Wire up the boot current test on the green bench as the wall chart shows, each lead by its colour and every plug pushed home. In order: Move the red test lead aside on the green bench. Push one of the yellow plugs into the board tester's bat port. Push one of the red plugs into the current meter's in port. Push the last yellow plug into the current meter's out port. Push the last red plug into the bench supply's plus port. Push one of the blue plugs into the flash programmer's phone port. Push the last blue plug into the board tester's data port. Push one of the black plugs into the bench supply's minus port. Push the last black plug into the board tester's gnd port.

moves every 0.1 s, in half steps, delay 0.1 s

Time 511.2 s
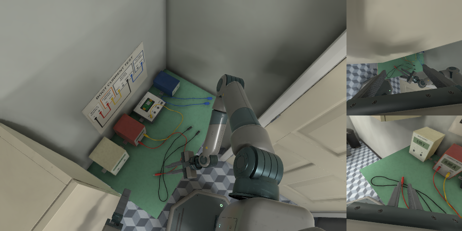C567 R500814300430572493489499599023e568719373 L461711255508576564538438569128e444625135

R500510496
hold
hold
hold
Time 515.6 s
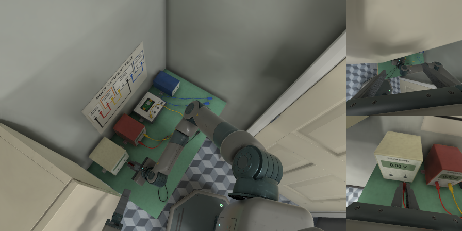C567 R450818311442572537554500584011e535740351 L462711255508576564538438569128e444625135

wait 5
R497498501503502503500
R494498504506504507500
R490498507
R490498507
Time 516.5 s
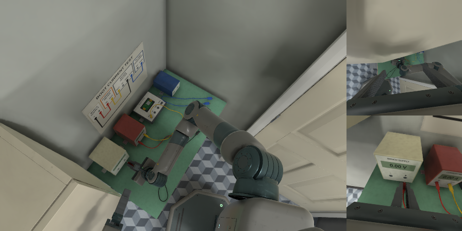C567 R449818311441571538555500584011e535741351 L461711255508576564538438569128e444625135

R490498508
R488498508
R484498510
R482496511
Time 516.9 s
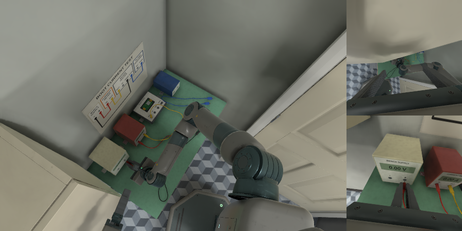C567 R447818313440570540555500583011e534741350 L461711255508576564538438569128e444625135

R478496514
R476496515
R472496518
R469496519
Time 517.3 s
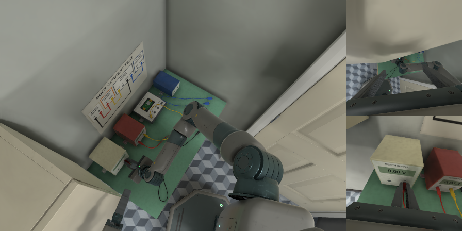C567 R445818314441570539555500583011e533740351 L462711255508576564538438569128e444625135

hold
hold
R478496514
R490496508
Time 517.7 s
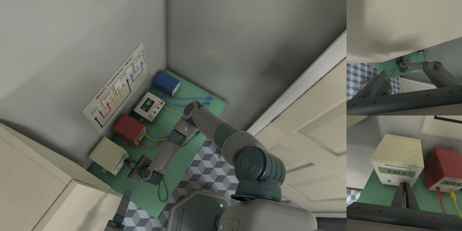C567 R445818314442572539555499584011e532740351 L462710254508576565538438569128e444625135

R497496503
R505496498
R506496496
hold
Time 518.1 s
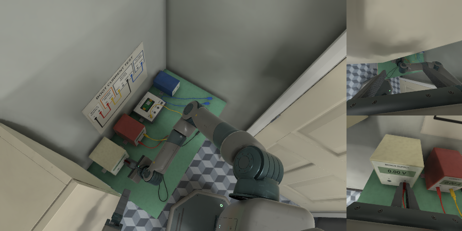C567 R445818314441571539555500583011e533740351 L461711255508576564538438569128e444625135

hold
hold
hold
hold
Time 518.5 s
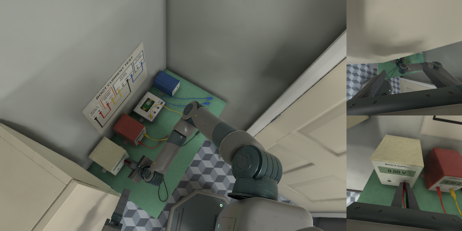C567 R445818314440570540555500583011e533741351 L461711255508576564538438569128e444625135

hold
R503496499
R500496500500500500515
hold
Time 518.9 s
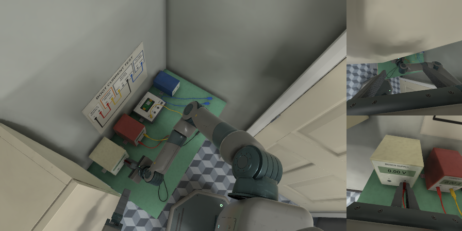C567 R445818314440570540555500583013e533741351 L461711255508576564538438569128e444625135

hold
hold
hold
R503494497
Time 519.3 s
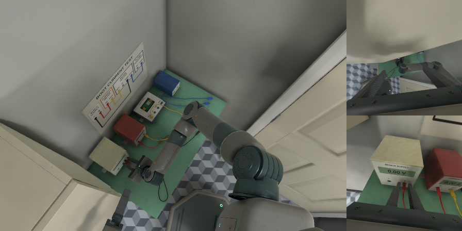C567 R445818314440570539555500583026e533740351 L461711255508576564538438569128e444625135

R509486495
R521472492
R533456491500502500500
R552434502500512500500
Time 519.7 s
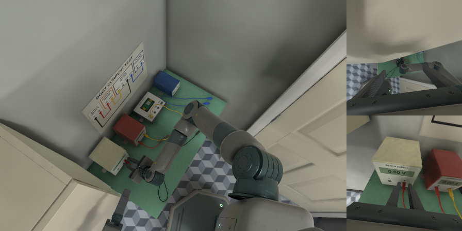C567 R446816314440570539555500583026e534740351 L461711255508576564538438569128e444625135

R568420515500526500500
R578420535500538500500e517490516
R581432550500546500500
R579444562500550500500
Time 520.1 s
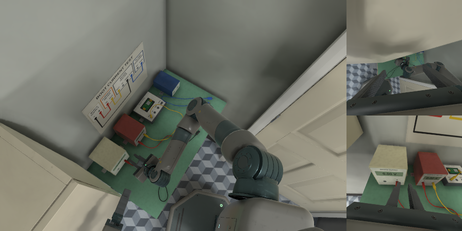C567 R457803317446570547566501575026e537738354 L462711255508576564538438569128e444625135

R578456570500552500500
R578462575502554501500
R577468577502554501500
R577474577502552501500
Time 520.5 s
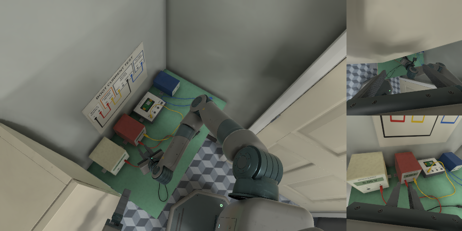C567 R471796330464570562587501549026e543737357 L461711255508576564538438569128e444625135

R575478578500552500500
R568484568500546500500e507466529
R559486559500540500500e469432543
R554488555500536500500e455416550
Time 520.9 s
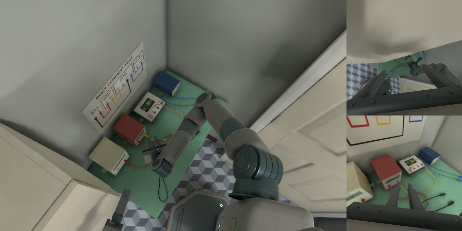C567 R482793342482570569597502524026e545732362 L462711255508576564538438569128e444625135

R559490564500540500500e468420547
R567492570500546500500e490432542
R574492575500550500500e512446536
R577494577498552499500
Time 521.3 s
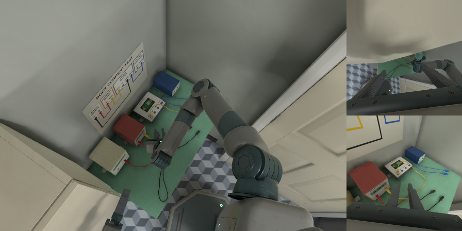C567 R491792351496570571600502504026e542722368 L461711255508576564538438569128e444625135

R577496577498552499500
R575498576498552499500
R574500575500552500500
R574502575500552500500
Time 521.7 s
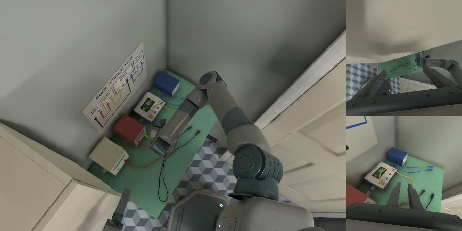C567 R503792364517571568597502474026e548715373 L462711255508576564538438569128e444625135

R574504575500552500500
R574506573500552500500
R573508572500552500500
R571510572500552500500
